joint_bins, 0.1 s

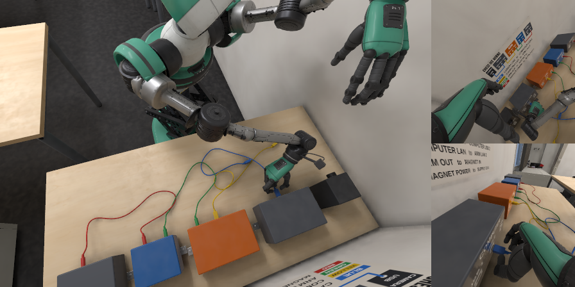R joints 103 -3 -105 41 -119 109 -8, 679 -130 780, 44 -29 -85, -50 -86 3, 15, tips 17 25 106, 17 68 107, 6 43 75, -10 40 66, -21 39 60. L joints 131 5 -46 45 81 -97 -6, 595 -11 1219, 4 -7 -100, -61 78 -8, 96, tips 15 12 123, 21 -106 124, 4 -106 125, -13 -107 122, -28 -104 102. Torso joints 126. Base. Camera 581 -434 1516, -25 36 -90, 75 66 6

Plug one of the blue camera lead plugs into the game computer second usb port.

127 128 129 127 127 127 127 41 128 128 128 128 128 128 128 128 128 128 128 128 128 128 128 128 128 128 127 128 128 128 255 128 128 128 128 128 128 128 128 128 128 128 128 128 128 128 128 128 128 128
